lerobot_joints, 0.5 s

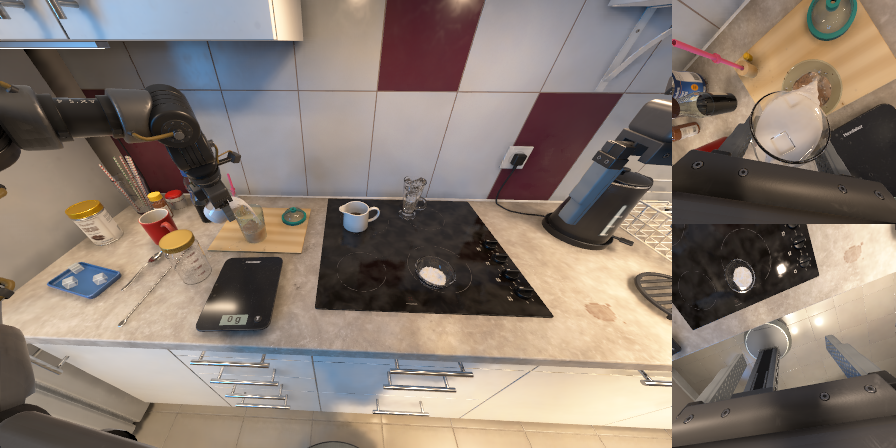R joints 162 31 -131 110 -78 55 153, 409 -287 350, 0 0 -100, 0 -100 0, 110. L joints 127 46 -128 96 -70 5 -82, 594 432 142, 30 14 -94, -58 -76 -30, 71. Torso joints 711. Base. Head 11 39. Camera 135 17 513, 76 15 -63, 19 -98 0
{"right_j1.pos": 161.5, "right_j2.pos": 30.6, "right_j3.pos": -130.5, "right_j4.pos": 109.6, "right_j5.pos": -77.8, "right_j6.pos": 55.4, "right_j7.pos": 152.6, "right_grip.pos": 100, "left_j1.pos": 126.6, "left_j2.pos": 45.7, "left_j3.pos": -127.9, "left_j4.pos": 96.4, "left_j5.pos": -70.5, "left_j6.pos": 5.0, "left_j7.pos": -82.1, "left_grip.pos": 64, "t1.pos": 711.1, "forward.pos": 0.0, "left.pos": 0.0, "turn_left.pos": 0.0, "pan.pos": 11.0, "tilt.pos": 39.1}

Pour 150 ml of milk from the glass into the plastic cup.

{"right_j1.pos": 161.5, "right_j2.pos": 30.7, "right_j3.pos": -130.5, "right_j4.pos": 109.6, "right_j5.pos": -77.8, "right_j6.pos": 55.4, "right_j7.pos": 152.6, "right_grip.pos": 100, "left_j1.pos": 125.9, "left_j2.pos": 40.4, "left_j3.pos": -129.5, "left_j4.pos": 93.3, "left_j5.pos": -74.6, "left_j6.pos": 6.5, "left_j7.pos": -82.7, "left_grip.pos": 53, "t1.pos": 711.2, "forward.pos": 0.0, "left.pos": 0.0, "turn_left.pos": 0.0, "pan.pos": 10.9, "tilt.pos": 39.1}
